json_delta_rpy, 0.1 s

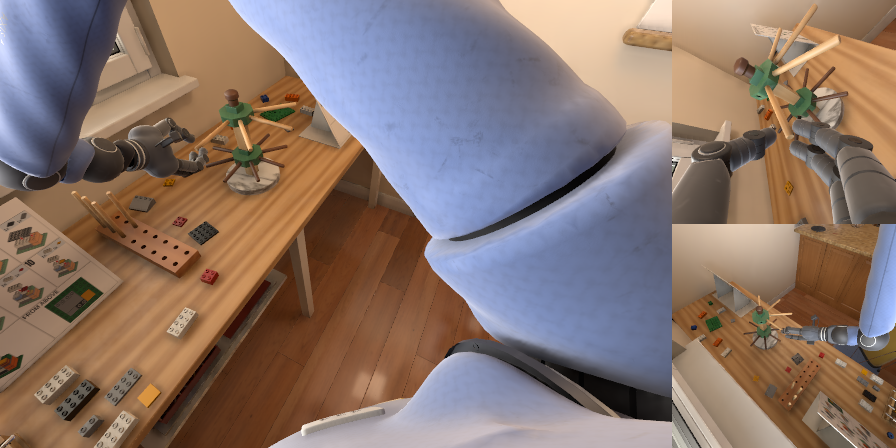R 855 45 244, 71 -50 -49, -63 -14 -77, 18, tips 0 -21 176, 15 20 178, -15 19 178. Base. Camera 128 -32 688, 59 -26 -76, -40 -91 0

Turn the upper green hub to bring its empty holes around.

{"arm": {"position": {"x": -5.1, "y": 5.8, "z": 7.8}}}
